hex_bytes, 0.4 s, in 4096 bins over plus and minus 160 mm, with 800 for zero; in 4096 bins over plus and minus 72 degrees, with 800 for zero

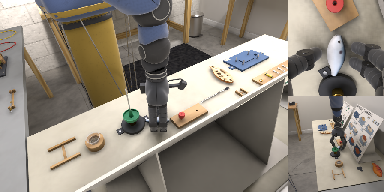R 7 460 395, 0 100 0, -6 0 -100, 48, tips 0 -36 176, 15 35 177, -15 35 178. Base. Camera 484, -6 66 75, 100 10 0

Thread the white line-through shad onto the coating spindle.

800800800800800800AB28007BE81A80083281580082D815800800800
